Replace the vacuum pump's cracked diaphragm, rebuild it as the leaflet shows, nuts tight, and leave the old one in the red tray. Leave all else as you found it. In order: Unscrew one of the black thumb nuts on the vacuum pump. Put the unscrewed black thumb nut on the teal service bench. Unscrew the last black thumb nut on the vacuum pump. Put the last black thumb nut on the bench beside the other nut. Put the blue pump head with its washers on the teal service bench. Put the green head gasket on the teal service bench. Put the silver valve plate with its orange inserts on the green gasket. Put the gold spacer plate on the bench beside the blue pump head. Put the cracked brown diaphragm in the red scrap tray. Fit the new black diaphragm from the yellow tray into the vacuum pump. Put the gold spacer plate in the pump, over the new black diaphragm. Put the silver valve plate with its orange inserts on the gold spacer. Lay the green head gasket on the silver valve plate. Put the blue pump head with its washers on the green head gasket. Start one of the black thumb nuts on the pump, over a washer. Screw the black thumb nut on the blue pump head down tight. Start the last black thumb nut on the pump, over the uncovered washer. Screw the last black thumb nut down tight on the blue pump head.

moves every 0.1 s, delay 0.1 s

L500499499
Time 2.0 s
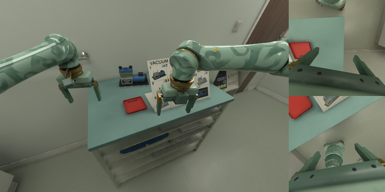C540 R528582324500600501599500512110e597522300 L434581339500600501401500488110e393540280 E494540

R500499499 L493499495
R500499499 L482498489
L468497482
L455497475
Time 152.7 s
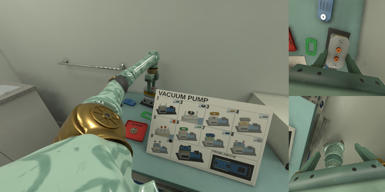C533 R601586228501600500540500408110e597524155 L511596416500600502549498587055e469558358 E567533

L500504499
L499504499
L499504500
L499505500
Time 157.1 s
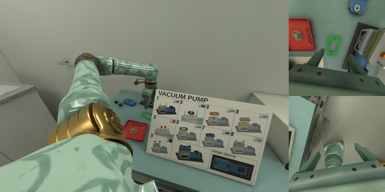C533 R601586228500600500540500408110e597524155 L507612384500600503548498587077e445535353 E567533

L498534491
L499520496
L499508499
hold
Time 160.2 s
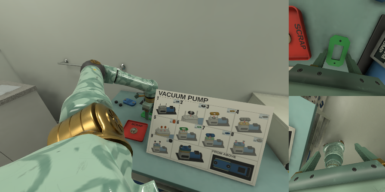C533 R601586228501600500540500408110e597524155 L508625381500600502549498587057e447540354 E567533

L497464510
L494460519
L493457526e495493497
L492457528e498499499
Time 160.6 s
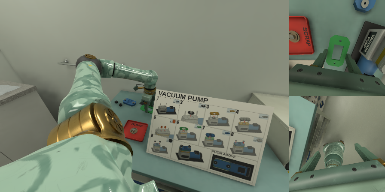C533 R601586228501600500540500408110e597524156 L506611385500600503549498587057e445534353 E567533

L492458528500499500500
L493461527
L494469521
L495480514
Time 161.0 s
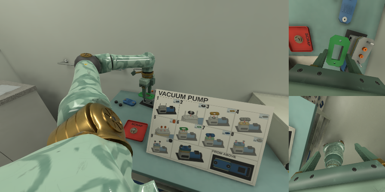C533 R601585228501600500540500408110e597524155 L503591398501600502548498588057e445535353 E567533

L497490508
hold
hold
hold
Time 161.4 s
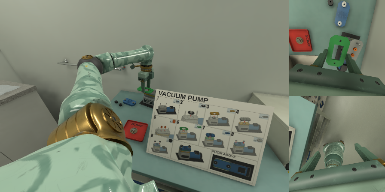C533 R601585228501600500540500408110e597524155 L501587401500600502548498588057e446536354 E567533

L500499499
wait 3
L507500510
L513500522
L517503530e547552512
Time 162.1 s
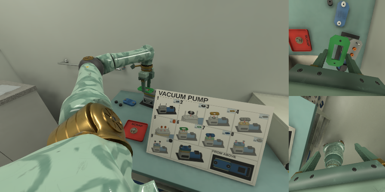C533 R601585228501600501540500408110e597524156 L504587404501600502548498588057e452546357 E567533

L519503532500500500500
L517502523
L510504513501501501500
L503503506
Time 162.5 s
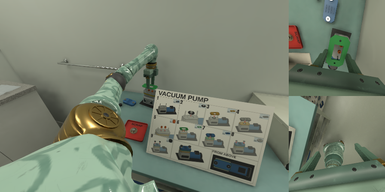C533 R600585228501600500540500408110e597524155 L510588415501600500548499588057e470556359 E567533

hold
hold
hold
hold
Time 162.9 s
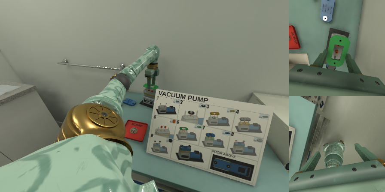C533 R601585228501600500540500408110e597524155 L511589416500600501549499587057e471556359 E567533

L500501499
L500503499
L500504500
L500504500
hold
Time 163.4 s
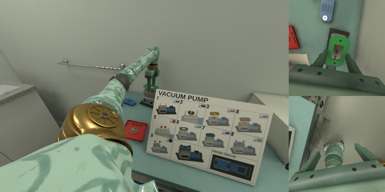C533 R601585228501600500540500408110e597524155 L511590416500600501549499587057e471557359 E567533

L499501499
hold
hold
hold
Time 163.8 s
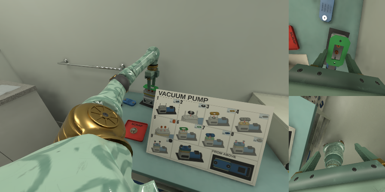C533 R601585228501600500540500408110e597524155 L511591416500600501549499587057e471557359 E567533

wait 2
L499500500
hold
L499501500
L499504500
L499505500
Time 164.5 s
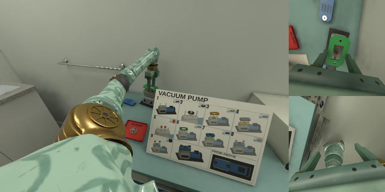C533 R601585228501600500540500408110e597524155 L511591416500600501549499587057e471557359 E567533

L499505499
L500505499
L500505500
L499505500
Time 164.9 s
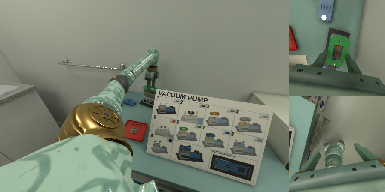C533 R601585228501600500540500408110e597524155 L511594416500600501549499587057e470558358 E567533

L499506499
L499507500
L500499500
hold
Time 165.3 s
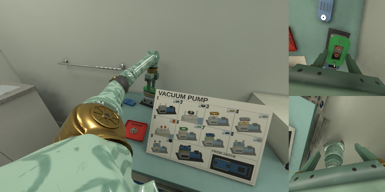C533 R601585228501600500540500408110e597524156 L511596416500600502549499587057e470559358 E567533

hold
hold
L499499500
hold
hold
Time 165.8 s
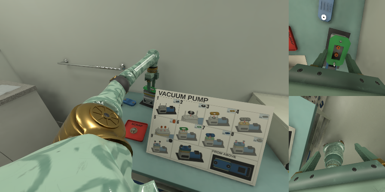C533 R600585228501600500540500408110e597524155 L511594416500600501549499587057e470558358 E567533

hold
L499501500
L499503500
L499504500
L499505500
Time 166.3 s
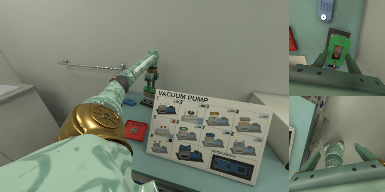C533 R600585228501600500540500408110e597524155 L511595416501600501549499587057e470558358 E567533

L499505500
L499505500
L499504499
hold
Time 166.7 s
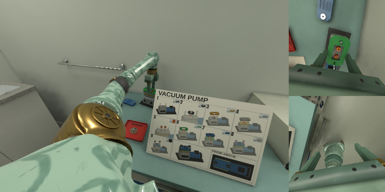C533 R600585228501600500540500408110e597524155 L511598416501600501549499587057e470559358 E567533

hold
L499502500
L499503500
L499504500
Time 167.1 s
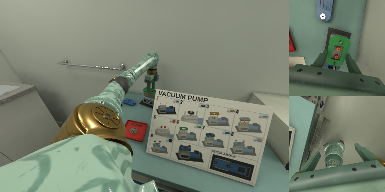C533 R601585228501600500540500408110e597524156 L511598417501600501549499587057e470559358 E567533

hold
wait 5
L499501500
L499500500
hold
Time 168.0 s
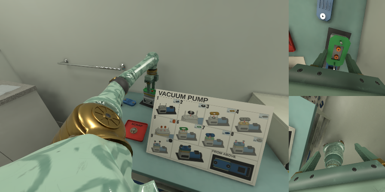C533 R601585228501600500540500408110e597524156 L511598416501600501549499587057e470560358 E567533

L500500500501499501520
hold
L500500500500500500500
hold
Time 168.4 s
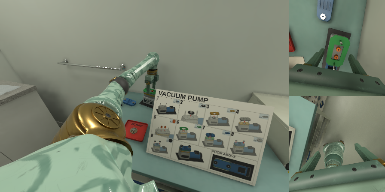C533 R601585228501600500540500408110e597524155 L511598416500600501548499588077e470560358 E567533

L500497499
L499486499
L497474500
L489468500
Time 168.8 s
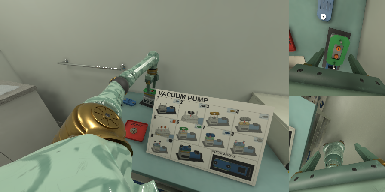C533 R601585228501600500540500408110e597524155 L511596416500600501548499587077e470559358 E567533

L478469500
L462479500
L449493499
L447507499
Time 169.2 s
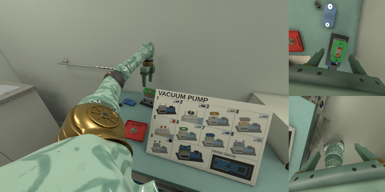C533 R600585228500600500540500408110e597524155 L501584416500600501548499588077e463552358 E567533

L452518499e455448484
L460532500e474464488
L466547500
L472553501
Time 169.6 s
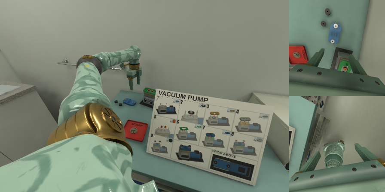C533 R600585228500600501540500408110e597524156 L481592416500600501548499588077e444535353 E567533

L476552500
L485540499
L492528499
L496515500
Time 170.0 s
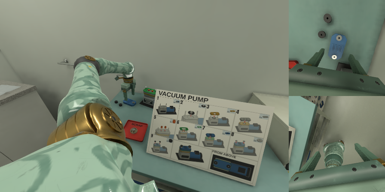C533 R601586228501600500540500408110e597524155 L471614416501600501548499587077e443536352 E567533

L499505500
hold
hold
hold
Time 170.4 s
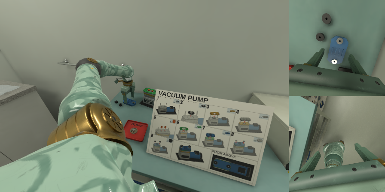C533 R601586228501600500540500408110e597524155 L470618416500600501548499587077e444538353 E567533

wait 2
L491498504500500500460
L483498509500501500460
L480499511500501500465
L482500510
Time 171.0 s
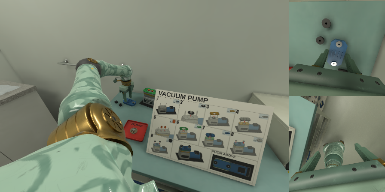C533 R601586228501600500540500408110e597524156 L467618418500600501549499587038e444538353 E567533

L488505506
L494510502
L498507501
hold
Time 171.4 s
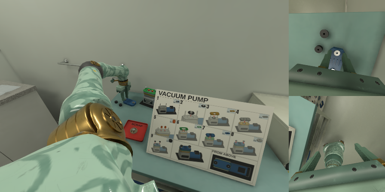C533 R601586228501600500540500408110e597524155 L461620421500600501549499587033e445541354 E567533

hold
hold
L500500499500500500482
hold
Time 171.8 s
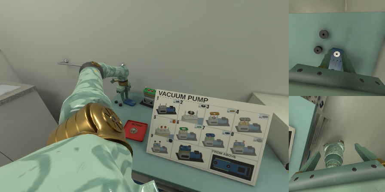C533 R601586228501600500540500408110e597524155 L461621421500600501549499587033e445542354 E567533

hold
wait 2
L499499500500500500496
hold
L501500501
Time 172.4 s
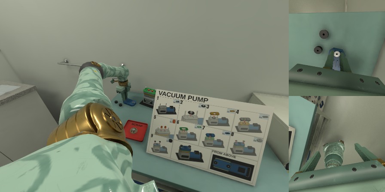C533 R601586228501600500540500408110e597524155 L461621421500600501549499587019e445542354 E567533

L501500501
hold
hold
hold
L500499500500500500512
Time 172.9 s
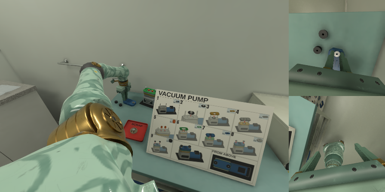C533 R601586228501600500540500408110e597524155 L462621421500600501549499587018e446542354 E567533

hold
hold
hold
L500497499500500500540
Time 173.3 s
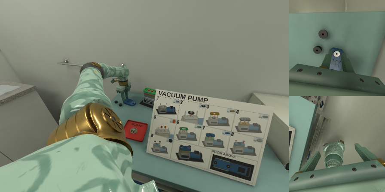C533 R601586228501600500540500408110e597524155 L462621421500600501549499587030e446542354 E567533

L502491498500500500540
L508490495500500500518
L515495490
L518499489
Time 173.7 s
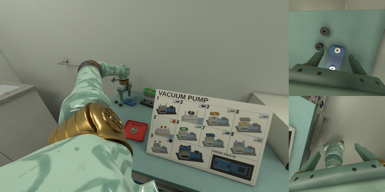C533 R601586228501600500540500408110e597524156 L464618420500600501549499587078e445540354 E567533

L516500491
L511500493
hold
hold
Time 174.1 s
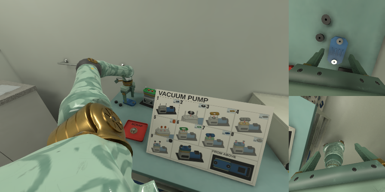C533 R601586228501600500540500408110e597524155 L470618416500600501549499587078e444538353 E567533

hold
hold
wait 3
L508499495500500500460
L516498490500500500460
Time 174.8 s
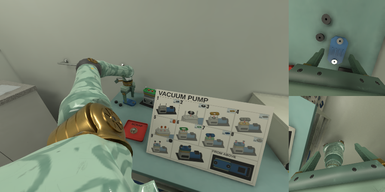C533 R601586228501600500540500408110e597524155 L471618416500600501549499587077e444538353 E567533

L518499489500499500471
L516501490
L510506493
L504509497
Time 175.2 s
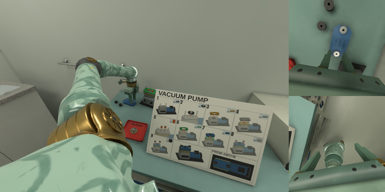C533 R601586228501600500540500408110e597524155 L478618412500600501549499587034e444537353 E567533

L501507499
hold
hold
L499499500501500500482
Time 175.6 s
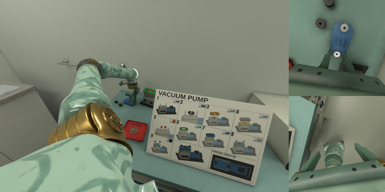C533 R601586228501600500540500408110e597524155 L479621412500600501549499587034e444539353 E567533

hold
hold
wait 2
L500500499500500500496
hold
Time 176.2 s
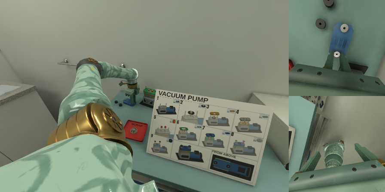C533 R601586228501600500540500408110e597524155 L478621412500600502548498587019e444538353 E567533

L500500500
L500499501
hold
hold
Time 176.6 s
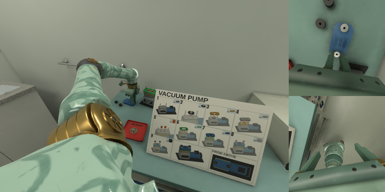C533 R601586228501600500540500408110e597524155 L479621412500600502548498587018e444538353 E567533

L500500500
hold
hold
L500499500500500500512
hold
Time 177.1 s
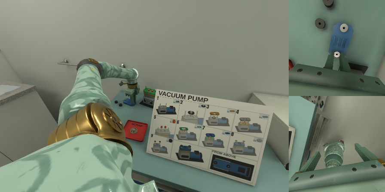C533 R601586228501600500540500408110e597524155 L479621412500600502549499587024e444539353 E567533

hold
hold
L499499500500500500540
L498494501500500500540
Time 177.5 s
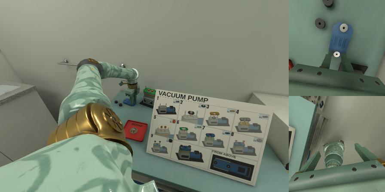C533 R601586228501600500540500408110e597524155 L479621412500600502549499587045e444539353 E567533

L495490502500500500518
L489492506
L483497509
L483500509
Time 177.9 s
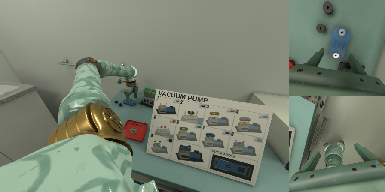C533 R601586228501600500540500408110e597524156 L474618415500600502549499587078e444538353 E567533

L487500508
L493500504
hold
L499499500
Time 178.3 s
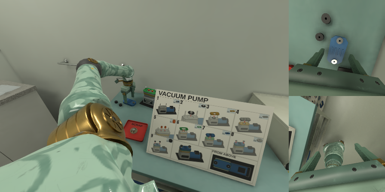C533 R601586228501600500540500408110e597524155 L470618417500600501549499587078e444538353 E567533

hold
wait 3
L501507498
L502514497
L502515498
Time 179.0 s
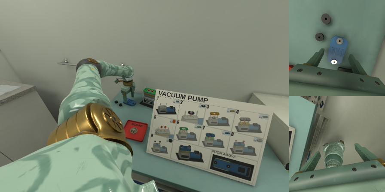C533 R601586228501600500540500408110e597524156 L471619416500600502548499587078e444539353 E567533

L500513499
L499508499
hold
L500499500
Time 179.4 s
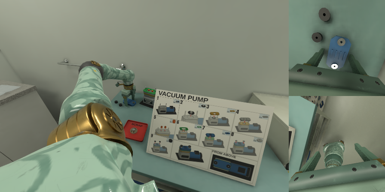C533 R601586228501600500540500408110e597524155 L471625416500600502549499587078e445541354 E567533

L500499500500500500469
hold
hold
hold
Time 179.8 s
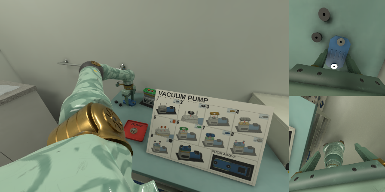C533 R601586228501600500540500408110e597524155 L471625416500600502549499587055e445541354 E567533

hold
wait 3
L500491500
L500483500
L502477499
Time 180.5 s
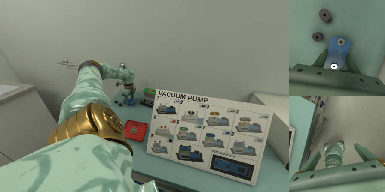C533 R601586228501600500540500408110e597524155 L471623416500600502548499587055e445540353 E567533

L504475497
L507475496
L510477495
L511477495
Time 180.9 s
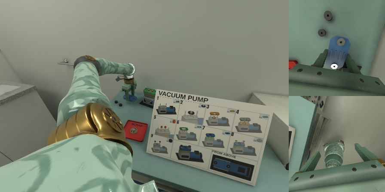C533 R601586228501600500540500408110e597524155 L474613415500600502548498587055e443536352 E567533

L511477494
L510478494
L511478495
L512479494
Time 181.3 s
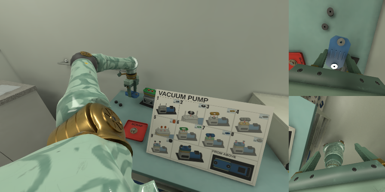C533 R601586228501600500540500408110e597524155 L479602412500600502548499587055e442532351 E567533

L513479493
L514480493
L515482492500501500500
L517485491
